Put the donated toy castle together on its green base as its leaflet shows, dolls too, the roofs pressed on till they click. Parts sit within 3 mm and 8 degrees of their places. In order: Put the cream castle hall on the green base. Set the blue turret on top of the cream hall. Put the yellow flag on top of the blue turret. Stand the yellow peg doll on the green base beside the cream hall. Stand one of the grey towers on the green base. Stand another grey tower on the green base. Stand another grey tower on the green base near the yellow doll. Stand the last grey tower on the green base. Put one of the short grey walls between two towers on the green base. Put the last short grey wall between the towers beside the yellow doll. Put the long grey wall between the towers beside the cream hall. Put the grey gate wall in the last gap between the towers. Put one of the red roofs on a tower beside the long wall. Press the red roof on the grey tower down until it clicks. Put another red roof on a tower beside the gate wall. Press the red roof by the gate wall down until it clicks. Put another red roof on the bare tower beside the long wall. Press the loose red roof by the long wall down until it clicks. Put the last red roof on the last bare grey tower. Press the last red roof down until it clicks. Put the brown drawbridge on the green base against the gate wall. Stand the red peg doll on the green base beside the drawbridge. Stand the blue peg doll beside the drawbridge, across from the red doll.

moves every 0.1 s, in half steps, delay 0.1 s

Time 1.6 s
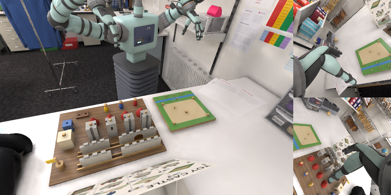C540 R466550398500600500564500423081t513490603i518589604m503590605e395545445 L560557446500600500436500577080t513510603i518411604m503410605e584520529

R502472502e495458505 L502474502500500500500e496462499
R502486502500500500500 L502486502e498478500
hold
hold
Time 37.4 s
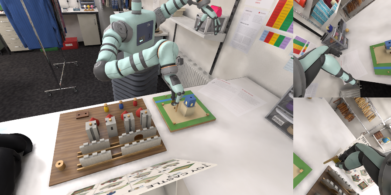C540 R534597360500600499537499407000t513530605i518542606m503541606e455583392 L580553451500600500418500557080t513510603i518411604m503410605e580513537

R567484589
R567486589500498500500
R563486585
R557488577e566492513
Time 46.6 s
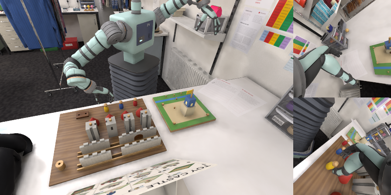C540 R448634396500600500595500532045t513510605i518568606m504568605e393607447 L580553451500600500418500557080t513510603i518411604m503410605e580513537

hold
R500510502t500505500i500495500m500495500
R502524502
R502538504t500505500i500495500m500495500
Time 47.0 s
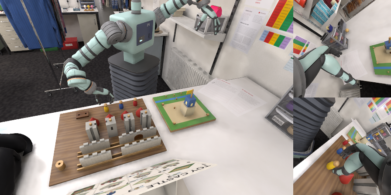C540 R448636396500600500595500532041t513512605i518566606m504566605e393608447 L580553451500600500418500557080t513510603i518411604m503410605e580513537

R500544504t500504500i500494500m500495500e522534514
R500536502t500504500i500494500m500495500e522530510
R500522502t500504500i500494500m500495500
R500508504t500505500i500494500m500495500
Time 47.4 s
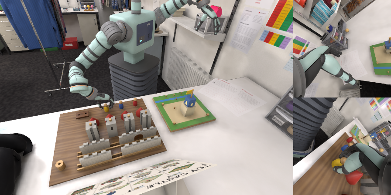C540 R448645396500600500595499532029t513517605i518559606m504559605e397614450 L580553451500600500418500557080t513510603i518411604m503410605e580513537

Rt500505500i500494500m500495500
Rt500505500i500494500m500495500
Rt500501500i500498500m500495500
Rt500502499i500497499m499500500
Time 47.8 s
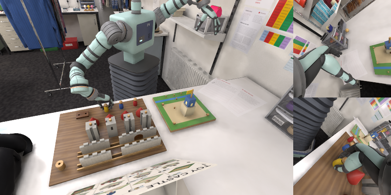C540 R448646397500600500595500532020t513521605i518553606m504554605e398615451 L580553451500600500418500557080t513510603i518411604m503410605e580513537

Rt500507498i500495498m500500499
Rt501510498i500494498m500499499
hold
Rm500498499
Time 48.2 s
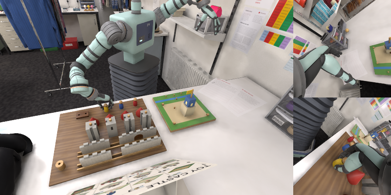C540 R448646396500600500595500532019t513522605i518552605m503554605e398615451 L580553451500600500418500557080t513510603i518411604m503410605e580513537

Rt501508498
R500494502
R500482502
R502466502
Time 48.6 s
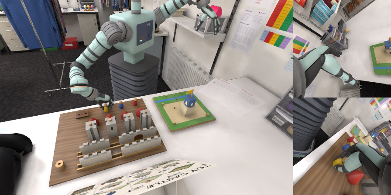C540 R448645396500600500595500532019t513522604i518552605m503554605e398615451 L580553451500600500418500557080t513510603i518411604m503410605e580513537

R510440502
R522420504e480458468
R544428507e495468460
R570448505e511484450
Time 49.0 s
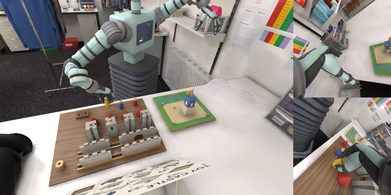C540 R452632397500600500595500532019t513522604i518552605m503554605e394608446 L580553451500600500418500557080t513510603i518411604m503410605e580513537

R590474505e529504446
R604496507e545520447
R610504508e555524445
R610506510e563524445
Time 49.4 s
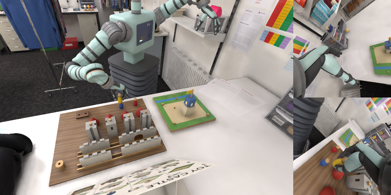C540 R472628398499600500595501532019t513522604i518552605m503554605e399608435 L580553451500600500418500557080t513510603i518411604m503410605e580513537

R608504510e569524447
R608504510e575524451
R608504510e581524455
R608504510e587522459
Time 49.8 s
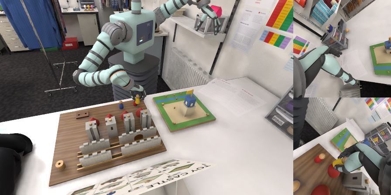C540 R493630399499600501595501532019t513522604i518552605m503554605e414612422 L580553451500600500418500557080t513510603i518411604m503410605e580513537

R610506510e591520463
R610506510e596520471
R610504510e598518477
R608504510e600514485
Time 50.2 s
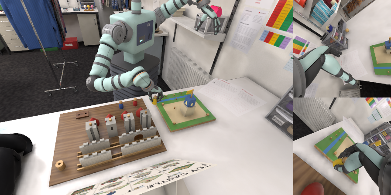C540 R516632400499600501595501532019t513522604i518552605m503554605e433616414 L580553451500600500418500557080t513510603i518411604m503410605e580513537

R604506509e598512493
R598506509e592510499
R578512509e574510505
R556516509e554510511
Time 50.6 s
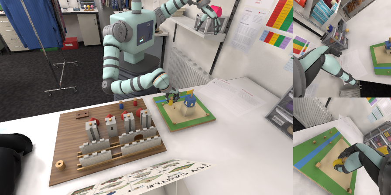C540 R541634401499600501595500532019t513522604i518552605m503554605e454618411 L580553451500600500418500557080t513510603i518411604m503410605e580513537

R530516506
R508516504
R500510502
hold
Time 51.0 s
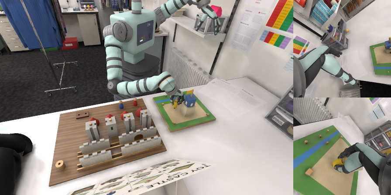C540 R547638402500600500595500532019t513522604i518552605m503554605e461620413 L580553451500600500418500557080t513510603i518411604m503410605e580513537

hold
hold
hold
hold
R498500504
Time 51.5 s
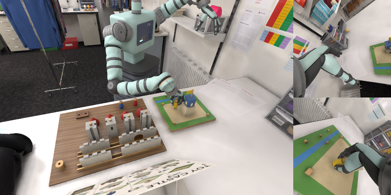C540 R547639402500600500595500532019t513522604i518552605m503554605e461620414 L580553451500600500418500557080t513510603i518411604m503410605e580513537

R500502506
R500506506
R500508504t502508498
R500508502
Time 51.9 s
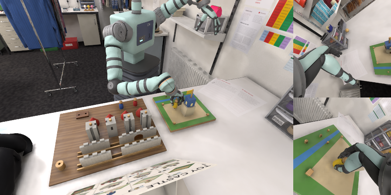C540 R547640402500600500595500532019t513522604i518552605m503554605e461620414 L580553451500600500418500557080t513510603i518411604m503410605e580513537

R500508502
R498508504
R498506504
R500502504
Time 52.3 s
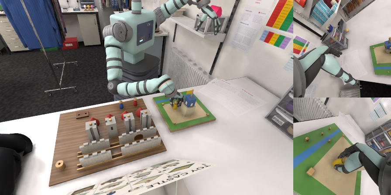C540 R547642402500600500595500532019t513522604i518552605m503554605e461621415 L580553451500600500418500557080t513510603i518411604m503410605e580513537

hold
R500500502
hold
Rt501506499i499495499
R500498502t500503500i500498500m500499500
R500496502t500499500i500501500m500501500
R500496502
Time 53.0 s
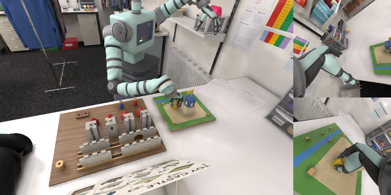C540 R547643402500600500595500532020t513521605i518553606m503554605e461622415 L580553451500600500418500557080t513510603i518411604m503410605e580513537

Rt500499500i500502500m500502500
R500494504t500498500i500502500m500503500
R498490504t500495500i500505500m500505500
R498480504t500490500i500512500m500510501
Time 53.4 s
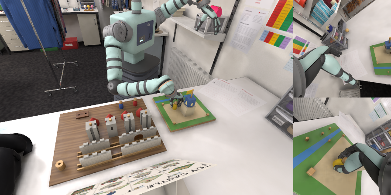C540 R547642402500600500595500532024t513519605i518555606m503557605e461621415 L580553451500600500418500557080t513510603i518411604m503410605e580513537

R498466502t500486500i500516500m500514501
R492442500t500484500i500518499m500517500e502478478
R482420500t500490500e494466468
R458412497e473458462
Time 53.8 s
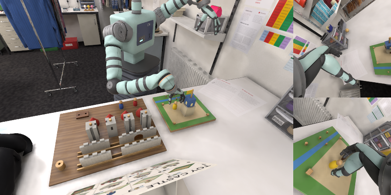C540 R545633402500600500595500532058t513503605i518574605m503574605e460619412 L580553451500600500418500557080t513510603i518411604m503410605e580513537

R434420493e449458463
R418438491502502500500e432464475
R410458489502504500500e422474489
R416474489502514502500e420482503
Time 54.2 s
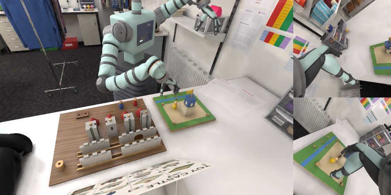C540 R531618400501600500595499531064t513501605i518577605m503577605e450610405 L580553451500600500418500557080t513510603i518411604m503410605e580513537

R426486493502526502500e426490513
R432492493500534502500e428496521
R436496491500538502500
R436496487500538502500
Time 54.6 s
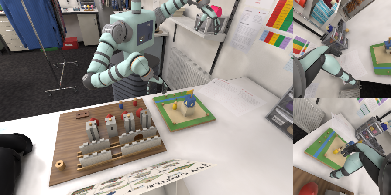C540 R515616397501600500599499511064t513501605i518577605m503577605e433608408 L580553451500600500418500557080t513510603i518411604m503410605e580513537

R436496483500538500500
R438496479500538500500e448500531
R440496477500538502500e456500529
R442496473500538502500e460498527
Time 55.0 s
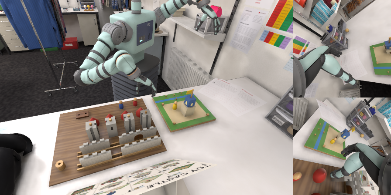C540 R501615393501600500598499481064t513501605i518577605m503577605e419608415 L580553451500600500418500557080t513510603i518411604m503410605e580513537

R444496469500538502500e464498525
R449496463500538502500e470498522
R451496461500538502500e476496520
R453496457500538500500e480496516
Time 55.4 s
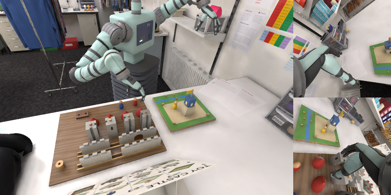C540 R489615385501600501589500454064t513501605i518577605m503577605e411607420 L580553451500600500418500557080t513510603i518411604m503410605e580513537

R455496455498538500500e486498512
R455496455498538502500e490498508
R457496453498538502500e494496504
R459498453500538502500e494496502
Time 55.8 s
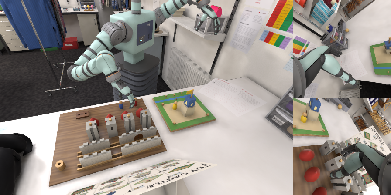C540 R479615374501600501572500430064t513501605i518577605m503577605e407607423 L580553451500600500418500557080t513510603i518411604m503410605e580513537

R457500453500538500500e496498502
R457504453498538500500e498500502
R459508455498538502500e502502500
R463514459498536502500e508508500
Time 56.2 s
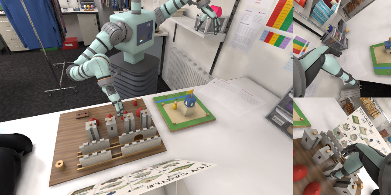C540 R470616363501600501549500413064t513501605i518577605m503577605e406606424 L580553451500600500418500557080t513510603i518411604m503410605e580513537

R467522464498530502500
R478526478500518500500
R494524494500508500500
R500514502
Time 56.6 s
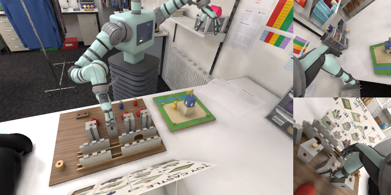C540 R464621356501600501532501405064t513501605i518577605m503577605e407608424 L580553451500600500418500557080t513510603i518411604m503410605e580513537

hold
hold
R500506504i500496500m500498500
R500516504t500504499i500493500m500495500
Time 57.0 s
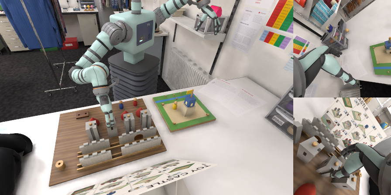C540 R464623356500600500531500405064t513501605i518577605m503577605e408609425 L580553451500600500418500557080t513510603i518411604m503410605e580513537

R498528504498498500500t500504499i500493500m500495500
R500534506t500505500i500493500m500495500
R500528506t499506500i500494500m500495500
R498516504t499506500i500495500m500495500
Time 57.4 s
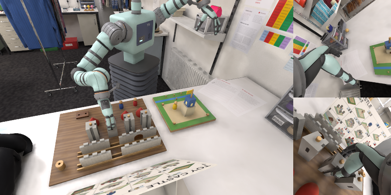C540 R464630357500600500532500405052t513506604i518568605m503571605e408613428 L580553451500600500418500557080t513510603i518411604m503410605e580513537

Rt500505500i500495500m500495500
Rt500505500i500495500m500495500
Rt500505500m500495500
Rt500505500i500501500m500495500
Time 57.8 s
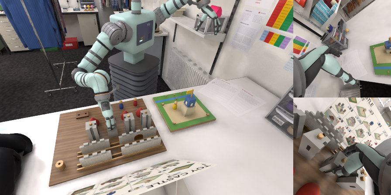C540 R464632357500600500532500405041t513511604i518563605m503566605e409614430 L580553451500600500418500557080t513510603i518411604m503410605e580513537

Rm500495500
Rt500505500m500501500
Rm500501500
Rt500505500
Rt500505500
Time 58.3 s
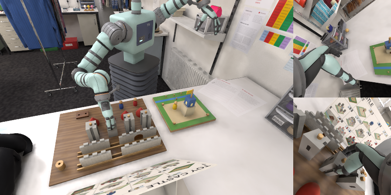C540 R464632357500600500532500405037t513515604i518564605m503563605e409614430 L580553451500600500418500557080t513510603i518411604m503410605e580513537

R500498502t500502500
Rt500503499i499498500m500498499
Rt500507499i499495500m500496499
R500494502t500511498i500493499m500495499
R500480502i500494499
R500462504t501511498i500494499m500495499
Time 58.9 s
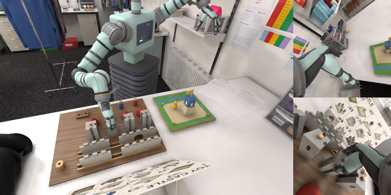C540 R464631357500600500532500405034t513517604i518563605m503563605e409614429 L580553451500600500418500557080t513510603i518411604m503410605e580513537

R502434504
R504410502e495454460
R508396500e497440452
R516392500e497426448
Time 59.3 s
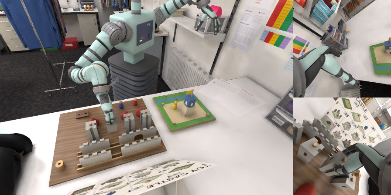C540 R464619357500600500532499405033t513517604i518563605m503563605e407607424 L580553451500600500418500557080t513510603i518411604m503410605e580513537

R528398496e507420444
R542414493e517424446
R560446487e531440450
R576480485e541456455
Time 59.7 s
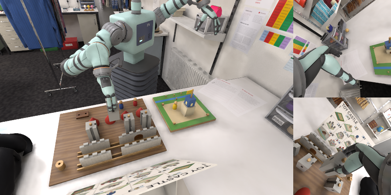C540 R470598355500600500532500405033t513517604i518563605m503563605e408590412 L580553451500600500418500557080t513510603i518411604m503410605e580513537

R590502485e555470455
R598514485e563482457
R604516489e575494459
R606518493e587510463
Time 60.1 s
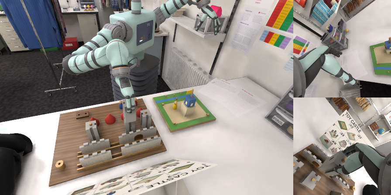C540 R489598351499600500532500405033t513517604i518563605m503563605e420582402 L580553451500600500418500557080t513510603i518411604m503410605e580513537

R608518500498500498500e594520469
R610518508e596528477
R612518514
R610518520
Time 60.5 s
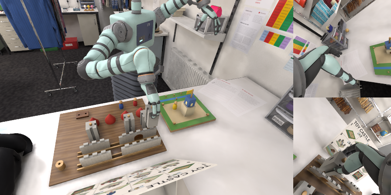C540 R512602350499600500531500405033t513517604i518563605m503563605e439585395 L580553450500600500418500557080t513510603i518411604m503410605e580513537

R608518525
R608520531
R605520537
R605518543
